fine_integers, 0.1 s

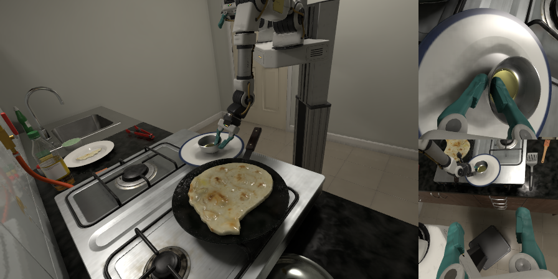R 292 60 536, 30 61 -73, 90 -44 0, 72. L 407 478 144, 57 30 -76, 72 -62 30, 3. Camera 390 1150 534, 7 -88 -47, -99 0 -15
29231,6002,53639,-22156,-13817,-8694,7200,40686,47822,14362,26127,13653,10760,287

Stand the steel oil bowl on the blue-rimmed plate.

29214,5977,53638,-22145,-13816,-8712,7200,40688,47780,14094,26122,13659,10758,0
